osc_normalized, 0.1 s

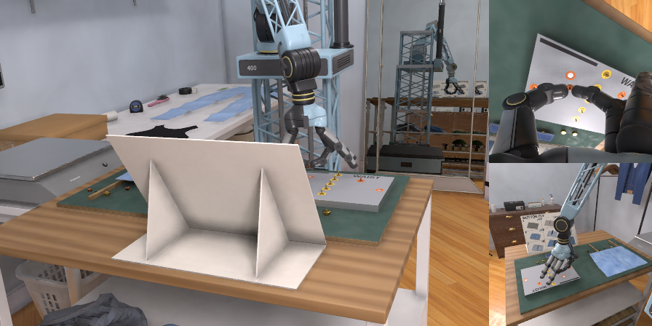R 596 296 64, -1 5 -100, -36 93 5, 4, tips 0 -16 158, 30 118 163, 0 12 160, -30 114 165. Base. Camera 1952 777 520, -86 -43 -29, -43 90 -7

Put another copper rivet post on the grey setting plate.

[-0.009, -0.005, -0.022, 0.000, 0.000, 0.000, 0.99, 0.000, 0.000, 0.000, 0.000, 0.000, 0.000, 0.000, 0.000, 0.000, 0.000, 0.000, 0.000, 0.000, 0.000, 0.000]
